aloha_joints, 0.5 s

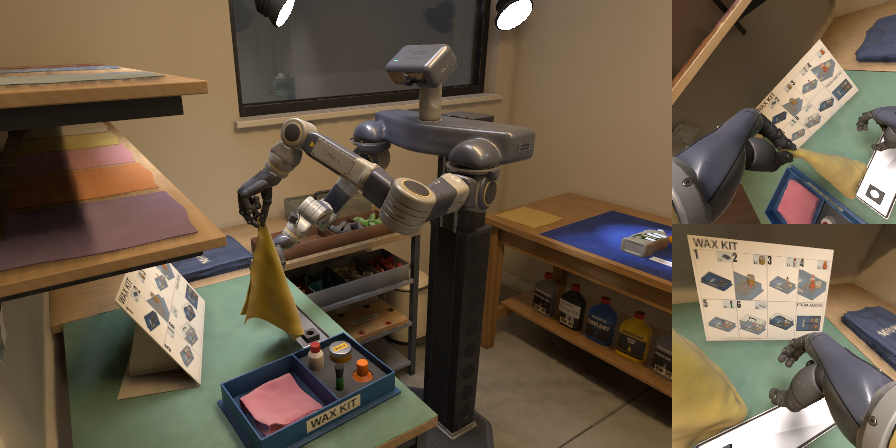R joints 62 41 -94 119 5 -83 98, 488 -160 950, 33 37 -87, 74 -67 0, 43, tips 15 18 124, 23 76 125, 6 75 125, -10 40 65, -21 39 60. L joints 15 99 -67 77 74 -82 31, 553 -26 1185, 0 0 -100, -85 52 0, 0, tips 13 -39 126, 25 -47 125, 7 -50 125, -10 -43 56, -22 -42 51. Torso joints 616. Base. Camera 955 988 1576, -49 -80 -35, -85 53 -3
[0.257, 1.720, -1.175, 1.351, 1.293, -1.438, 0.534, 0.00, 0.013, -0.039, 0.126, 0.025, -0.047, 0.125, 0.007, -0.050, 0.125, -0.010, -0.043, 0.056, -0.022, -0.042, 0.051, 1.079, 0.718, -1.633, 2.073, 0.093, -1.441, 1.716, 0.44, 0.015, 0.018, 0.124, 0.023, 0.076, 0.125, 0.006, 0.075, 0.125, -0.010, 0.040, 0.065, -0.021, 0.039, 0.060, 0.616, 0.000, 0.000, 0.000]

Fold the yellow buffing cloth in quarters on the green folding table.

[0.257, 1.721, -1.175, 1.352, 1.293, -1.438, 0.535, 0.00, 0.017, -0.065, 0.115, 0.020, -0.038, 0.121, 0.005, -0.040, 0.120, -0.010, -0.043, 0.055, -0.021, -0.041, 0.051, 1.191, 0.683, -1.702, 2.141, 0.042, -1.423, 1.743, 0.44, 0.015, 0.018, 0.124, 0.023, 0.076, 0.125, 0.006, 0.075, 0.125, -0.010, 0.040, 0.066, -0.021, 0.039, 0.059, 0.616, 0.000, 0.000, 0.000]
